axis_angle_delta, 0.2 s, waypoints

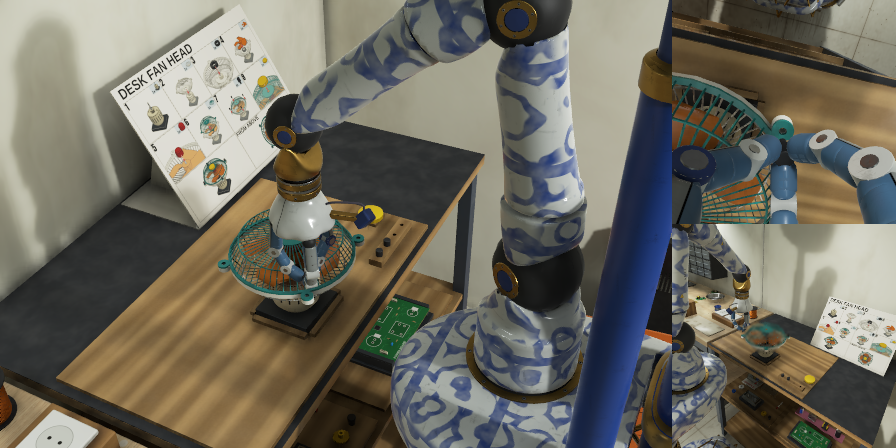R 378 42 175, 0 1 -100, 30 96 1, 6, tips 0 -11 145, 10 5 145, -10 5 146. Base. Camera -107 801 960, 39 -69 -61, -88 -47 -4

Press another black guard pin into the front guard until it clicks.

position: 0.1 0.0 -0.3; rotation: 0.91 -0.42 0.00 2.3; gripper: 1.5; thumb: 0.0 2.0 -1.2; index: -2.4 -1.4 -1.7; middle: 2.6 -1.6 -2.1
base: 0.0 0.0 0.0
